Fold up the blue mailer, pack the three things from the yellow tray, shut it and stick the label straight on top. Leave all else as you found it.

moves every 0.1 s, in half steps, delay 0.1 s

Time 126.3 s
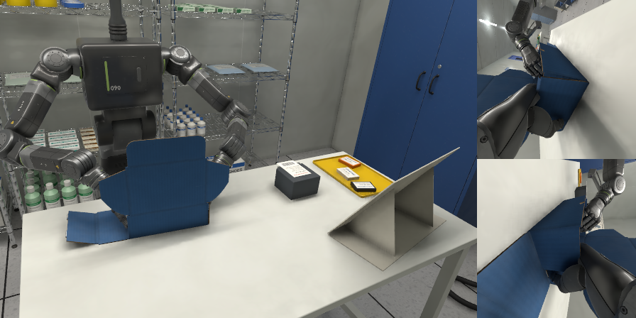C526 R429656458530573439590500543000t515542623i522554626m505553625r488551621l474551608e325624506 L479654482509578438595512528004t513467624i520448623m504448625r488447621l472446610e504615592

L501490504t507459478i499516492m501513493
hold
hold
Ri498478489l500499499
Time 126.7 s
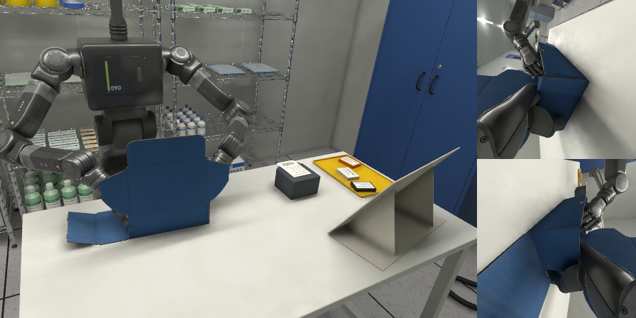C526 R429656458530573439590500543000t515542623i522554626m505553625r488551621l475551608e324624507 L480654482511578438595510529003t515466624i521448623m509448625r488447621l472446610e505613593

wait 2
Rt505534480i500480491
L501498499494502503500
L502504496491506508500m497514492r501506497l501504499
L502512496490508509500
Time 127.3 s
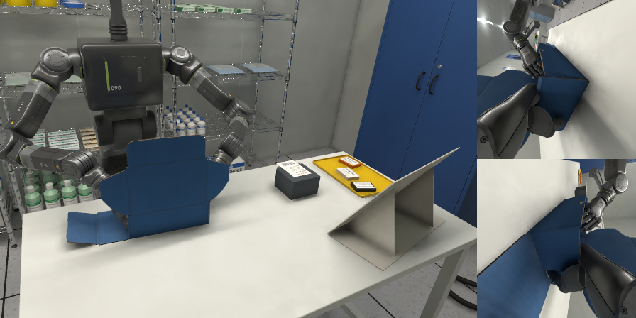C526 R429656458530573439590500543000t515543623i520555626m505553626r488551621l474551608e324624507 L480654482510578438595510529003t515466624i521448623m508448625r488447621l472446610e505614593

L501518499491508508500
L503528500m502510494r500504498
L503536500
L503540500
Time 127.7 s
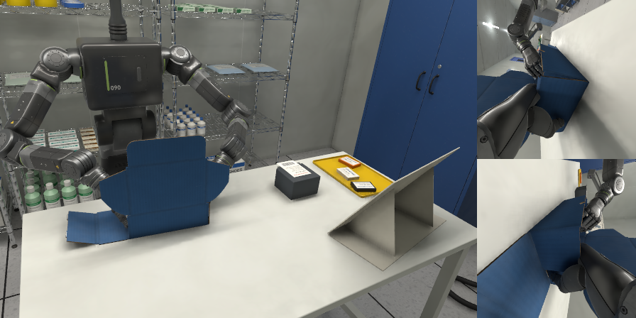C526 R429656458530573439590500543000t515543623i520555626m505553626r488551621l474551608e324624507 L479654482506577437595514527003t514468624i520449623m501449625r488448621l472447610e504615592

L503540500
hold
hold
Lt507460480i500513493
Lt506467486i500509496m503508496r501503499l501503499
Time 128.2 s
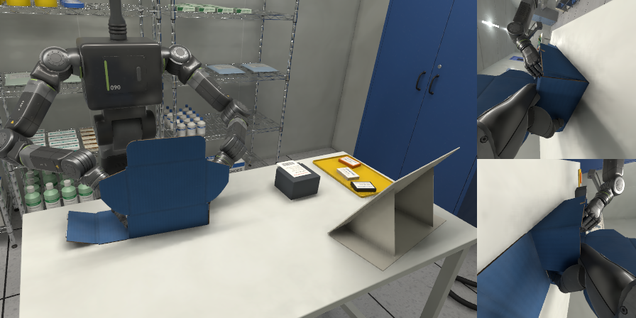C526 R429656458530573439590500543000t515543623i520555626m505553626r488551621l474551608e325624506 L479655482507578437595514528003t513467624i520449623m501449625r487448621l472446610e503615592

L503540500t505471489i498507497m503507497
Lt504475491i496504498m503506497r500502499
Lt504477492i499504498m502506497r500502499
Lt504479493i500503499
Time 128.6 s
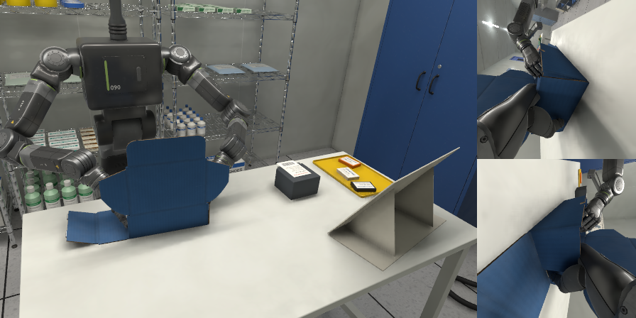C526 R429656458530573439590500543000t515543623i520555626m505553626r488551621l474551608e325624506 L479654482507577437595514528004t513468624i521449623m504449625r488447621l471446610e503615592

Lt504480494m500505498
Lt503481494i500502499
Lr500501500
L503540500493506501500t503484496i500501500m500504498
